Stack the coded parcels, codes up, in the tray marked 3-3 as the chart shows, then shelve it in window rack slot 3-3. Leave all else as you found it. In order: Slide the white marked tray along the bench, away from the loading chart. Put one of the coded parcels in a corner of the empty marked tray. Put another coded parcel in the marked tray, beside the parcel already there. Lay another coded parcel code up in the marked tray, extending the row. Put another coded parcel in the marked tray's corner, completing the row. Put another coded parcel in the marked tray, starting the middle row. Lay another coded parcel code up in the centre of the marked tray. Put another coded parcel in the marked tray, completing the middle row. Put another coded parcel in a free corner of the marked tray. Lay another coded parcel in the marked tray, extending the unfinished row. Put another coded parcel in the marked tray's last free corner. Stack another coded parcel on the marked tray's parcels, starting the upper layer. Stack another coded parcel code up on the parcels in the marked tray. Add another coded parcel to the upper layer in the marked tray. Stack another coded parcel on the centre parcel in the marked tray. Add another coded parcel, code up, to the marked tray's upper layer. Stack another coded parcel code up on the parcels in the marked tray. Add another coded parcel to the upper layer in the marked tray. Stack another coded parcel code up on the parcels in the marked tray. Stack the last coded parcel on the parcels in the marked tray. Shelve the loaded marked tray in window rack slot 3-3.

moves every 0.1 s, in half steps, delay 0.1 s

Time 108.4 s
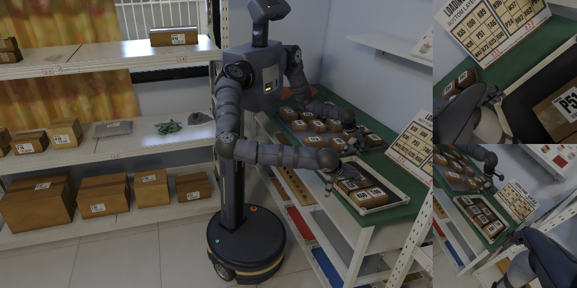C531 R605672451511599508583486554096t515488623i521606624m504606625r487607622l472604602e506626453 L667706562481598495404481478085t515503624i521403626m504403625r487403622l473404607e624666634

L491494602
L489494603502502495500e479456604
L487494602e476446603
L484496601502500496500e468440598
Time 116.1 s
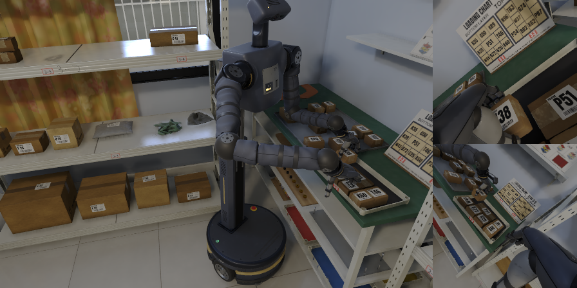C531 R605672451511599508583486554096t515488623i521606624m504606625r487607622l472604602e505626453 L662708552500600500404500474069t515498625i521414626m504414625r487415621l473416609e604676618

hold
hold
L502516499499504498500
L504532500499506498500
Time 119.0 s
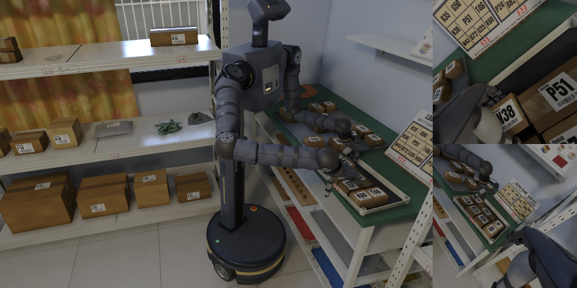C531 R605672451511599508583486554096t515488623i521606624m504606625r487607622l472604602e506626453 L661719553476597493406475476079t515500624i521406626m504406625r487405622l473408608e605676618

L485500497
L485500497e500500504
L486500496e507498508
L495496498
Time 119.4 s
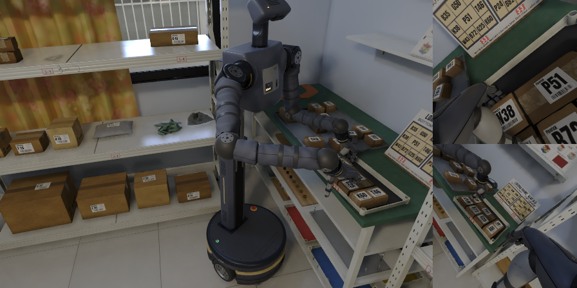C531 R605672451511599508583486554096t515488623i521606624m504606625r487607622l472604602e506626453 L657719552476597493406475476079t515500624i521406625m504406625r487405622l473408608e604676619

L501488502t500503500i500497500m500497500r500497500l499494498
L504472507
L506460515500502500500
L512458541502502495500
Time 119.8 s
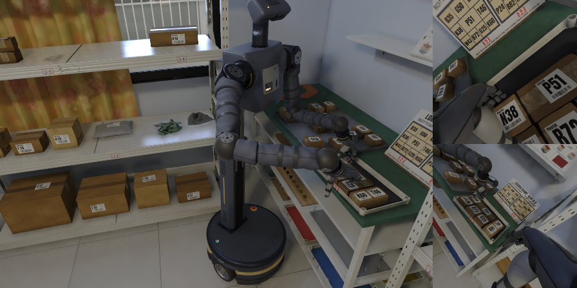C531 R605672451511599508583486554096t515488623i521606624m504606625r487607622l472604602e506626453 L658714553476597493406475476085t515503624i522403625m504403625r487403622l473404607e605676620

L518464568504504491500
L522472584503504489500
L526480591502504487500
L527486593502504487500e495474588
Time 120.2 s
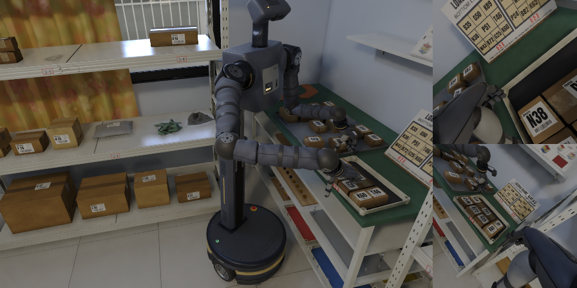C531 R605672451511599508583486554096t515488623i521606624m504606625r487607622l472604602e506626453 L663707571484599496404483478085t515503624i522403625m504403625r487403622l473404606e605673635

L526490591503504489500e492468587
L525496592503504489500e484464585
L525502592504504486500e477460582
L523504586504504486500
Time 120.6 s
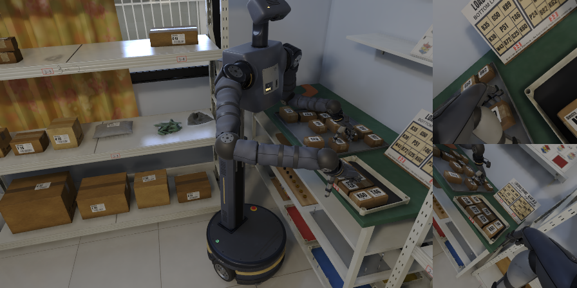C531 R605672451511599508583486554096t515488623i521606624m504606625r487607622l472604602e506626453 L669706592493600498402493481085t515503624i522403625m504403625r487403622l473404606e601665654

L523506577501502490500
L517508559502502492500
L511506540
L506502519501500497500
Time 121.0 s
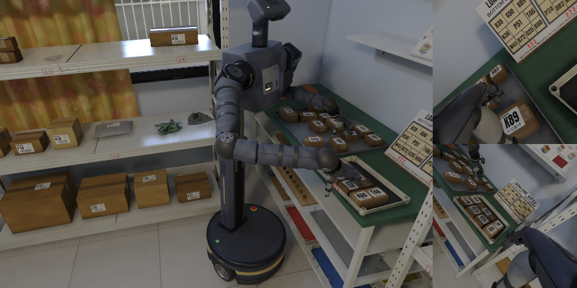C531 R605672451511599508583486554096t515488623i521606624m504606625r487607622l472604602e506626453 L673708605499600500401499483085t515503624i522403625m504403625r487403622l473404606e597658664

hold
hold
L498520501
L498540501502500499500
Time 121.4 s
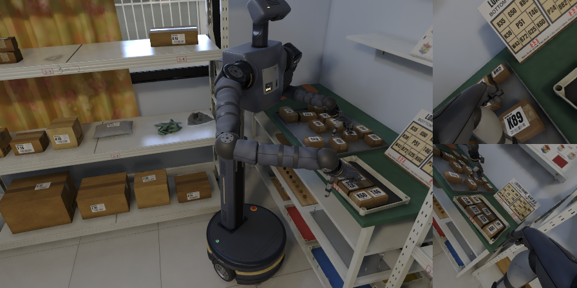C531 R605672451511599508583486554096t515488623i521606624m504606625r487607622l472604602e506626453 L673709606500600500401500483085t515503624i522403625m504403625r487403622l473404606e596658664

L500548500
L502546499e496506493
L500542500
L500534500
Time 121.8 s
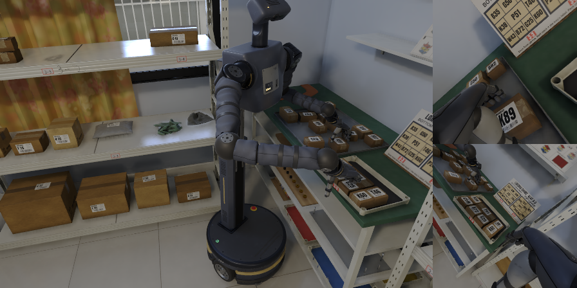C531 R605672451511599508583486554096t515488623i521606624m504606625r487607622l472604602e505626453 L673719606500600501401500483085t515503624i522403625m504403625r487403622l473404606e595660662

L500522500
L500512500
hold
hold
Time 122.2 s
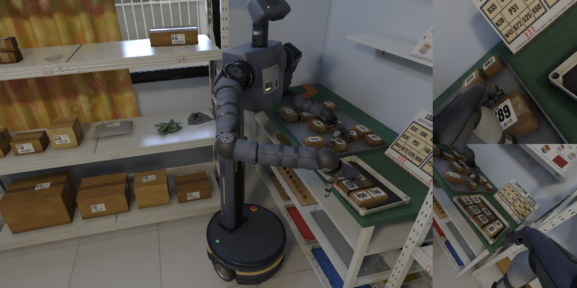C531 R605672451511599508583486554096t515488623i521606624m504606625r487607622l472604602e506626453 L673723606500600500401500483085t515503624i522403625m504403625r487403622l473404606e595661661

Lt500496500i499504500m500504500r500504500l500504502
Lt500495500i499505500m500505500r500505500l500505502
Lt500495500r500505500l500505502
Lt500495500i500504500m500505500r500505500l500505501
Lt500495500i500505500m500505500r500505500l500505501
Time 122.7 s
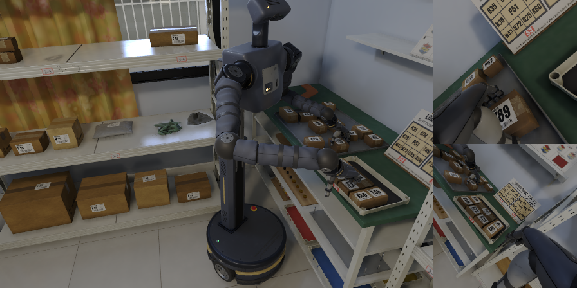C531 R605672451511599508583486554096t515488623i521606624m504606625r487607622l472604602e506626453 L673723606500600500401500483076t515498624i521408625m504408625r487408622l473410609e595661661

Lt500495500m500505500r500505500l500504500
Lt499500500i500505500m500505500r500505500l499497499
Li501500500m500505500r500505500
Lt499493500i500501500m500500499
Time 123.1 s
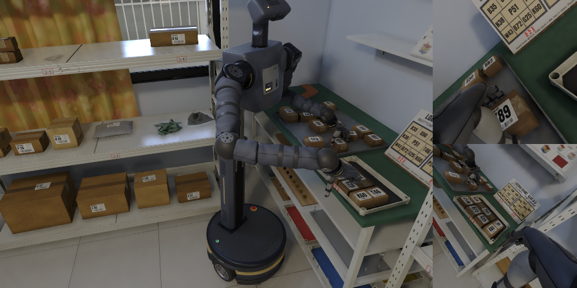C531 R605672451511599508583486554096t515488623i521606624m504606625r487607622l472604602e506626453 L673723606500600501401500483071t516499624i521412625m504413626r487413622l473414610e595661661

Lt500485500i500504500m500500499r500501500
Lt500480500i500507500m500501500
L500494500t500483500m500504500
L500486500t500484500i500509500m500506500
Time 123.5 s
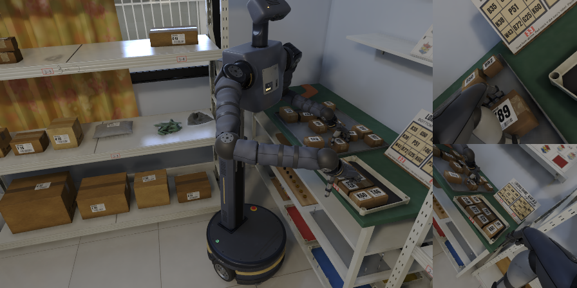C531 R605672451511599508583486554096t515488623i521606624m504606625r487607622l472604602e506626453 L673723606500600500401500483069t516496624i521412625m504412625r487413622l473413610e594661661

L499468498r501503500
L501452493
L506444467
L514444435e544520464
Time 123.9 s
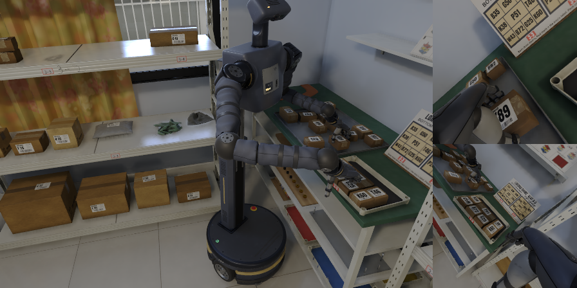C531 R605672451511599508583486554096t515488623i521606624m504606625r487607622l472604602e506626453 L673715604500600500401500483068t516496624i521412625m504413625r487413622l473413610e597661660

L520454413500498500500e555532439
L521468403500496500500e553538419
L521476399e549534408
L520480397500498500500e547528404
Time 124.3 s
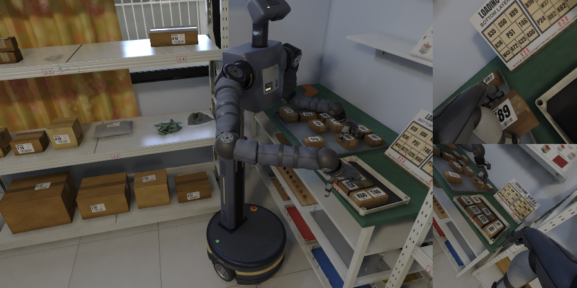C531 R605672451511599508583486554096t515488623i521606624m504606625r487607622l472604602e506626453 L678706585500600500402500481068t516496624i521412625m504413625r487413622l473413610e608668644

L520482397500498500500
L521484399498498501500
L521488399498498501500
L520490397500496500500
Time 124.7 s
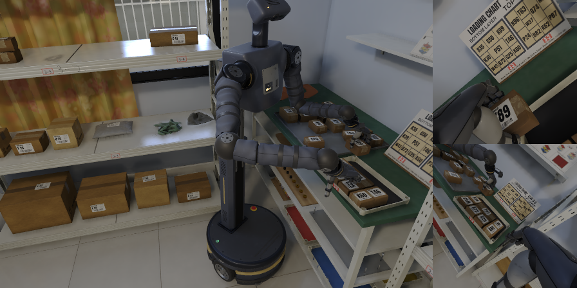C531 R605672451511599508583486554096t515488623i521606624m504606625r487607622l472604602e506626453 L682702562500600500402500479068t516496624i521412625m504413625r487413622l473412610e617672621

L521492396
L520492397500498500500
L519494395e539474411
L519496395497498499500e556458425
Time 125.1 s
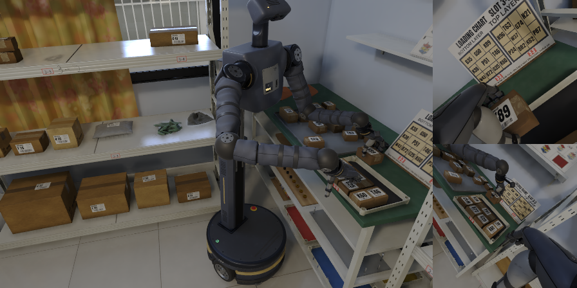C531 R605672451511599508583486554096t515488623i521606624m504606625r487607622l472604602e506626453 L687701539499600501403500477068t516496624i521412625m504413625r487413622l473412610e625669599

L521500399497496499500e551452423
L523502402e529454410
L519506404500498500500e512454404
L517508412500496500500
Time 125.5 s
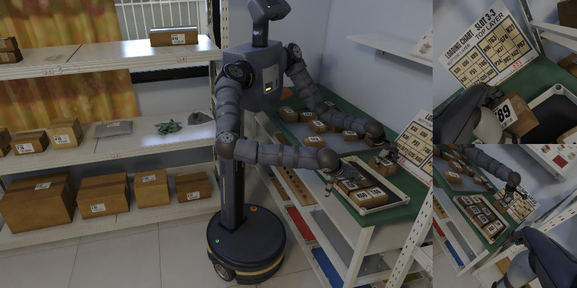C531 R605672451511599507583486554096t515488623i521606624m504606625r487607622l472604602e505626453 L691701519500600500403500475068t516496624i521412625m504413625r487413622l473412610e632661585

L512508431
L507508455
L504504479
L502500496
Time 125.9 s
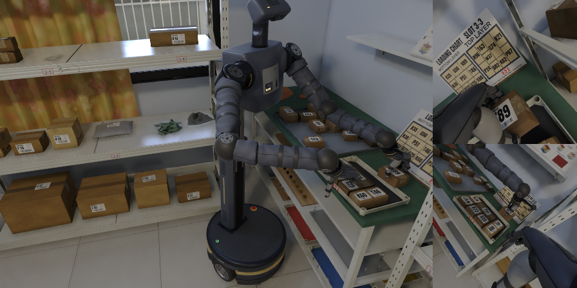C531 R605672451511599508583486554096t515488623i521606624m504606625r487607622l472604602e505626453 L694703503500600501404500474068t516496624i521412625m504413625r487413622l472412609e632651568

hold
hold
R500502500
R500510500e500508500 L498510501e501510502
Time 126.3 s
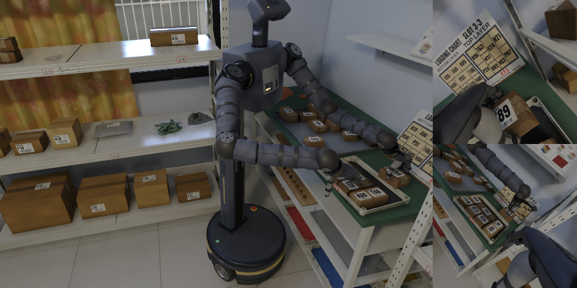C531 R605672451511599508583486554096t515488623i521606624m504606625r487607622l472604602e506626453 L694703502500600500404500474068t516496624i521412625m504413625r487413622l472411609e632650568

R500520500e500520500 L500522500e501522502
R500526500e500528500 L501526502e500528500
R500520500e500522500 L500518500e500522500
hold
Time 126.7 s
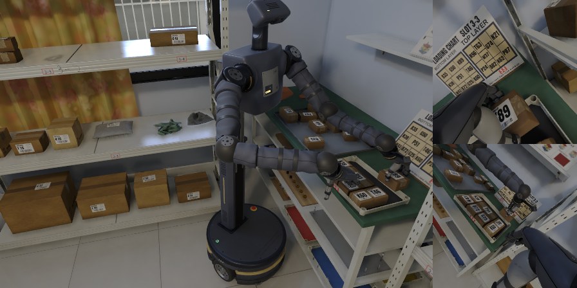C531 R605677451511599508583486554096t515488623i521606624m504606625r487607622l472604602e506631453 L694707502500600500404500474068t516496624i521412625m504413625r487413622l472411609e632655568

hold
hold
hold
hold
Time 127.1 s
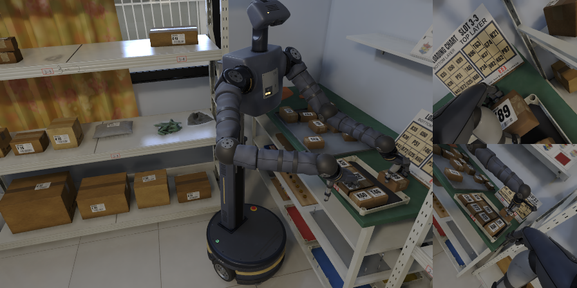C531 R605677451511599508583486554096t515488623i521606624m504606625r487607622l472604602e506631453 L694708502500600500404500474068t516496624i521412625m504413625r487413622l472411609e632655568

L500514500500504500500
L499530498499508498500
L499542498499506498500
L500544500
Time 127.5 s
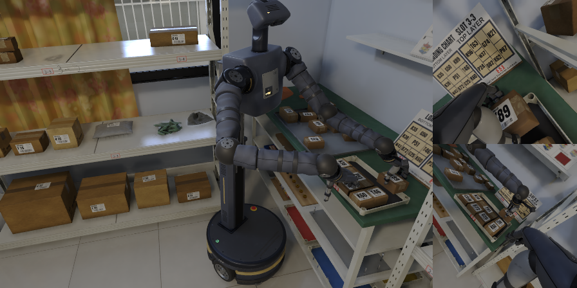C531 R605677451511599508583486554096t515488623i521606624m504606625r487607622l472604602e506631453 L694711502500600500403500477068t516496624i521412625m504413625r487413622l472411609e632656568

L500542500
L499538498
L499528498
L500516500t499488500i500507500m501504500r500502500l500499500
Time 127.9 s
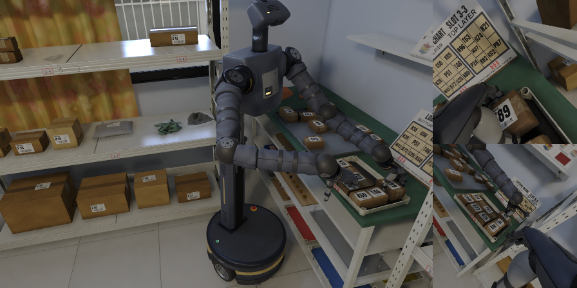C531 R605677451511599508583486554096t515488623i521606624m504606625r487607622l472604602e506631453 L694721502500600500403500477068t516496624i521412625m504413625r487413622l472411609e630654565

L501506502t500496500i500502500m500501500r500501500
L499504503t500501500i500499500m500499500r500499500
Lt500502500i500497500m500498500r500498500l500498499
Lt500503500i500496500m500496500r500496500l500497499
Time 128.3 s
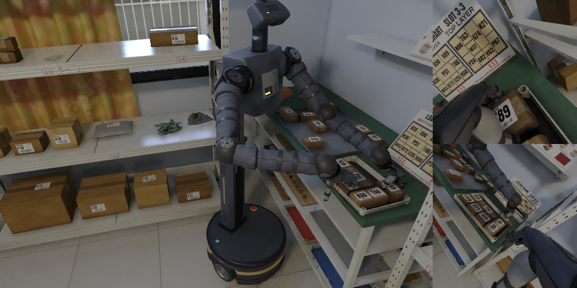C531 R605677451512599508583486554096t515488623i521606624m504606625r487607622l472604602e506631453 L694723502501600500403501477070t516497624i521412625m504412625r487413622l472411609e630654565

Lt500504500i500495500m500495500r500495500l500496499
Lm500494500
Lt500504500m500493500
Lt500504500m500492500
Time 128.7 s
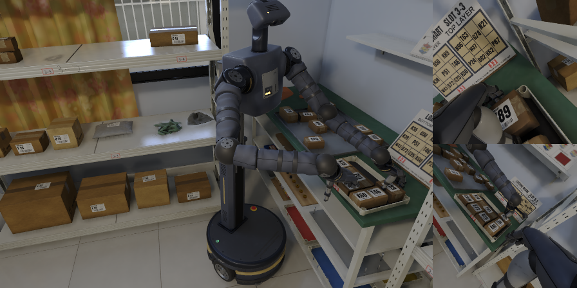C531 R605677451511599508583486554096t515488623i521606624m504606625r487607622l472604602e506631453 L694723502501600500403501477075t516499625i521406625m504412625r487407622l473408608e630654565

Lt500505499
L500502500499500503500m500491500
L502494503497500511500m499490500
L506486506496498521500t501506499
L507482505495498524500m500496500
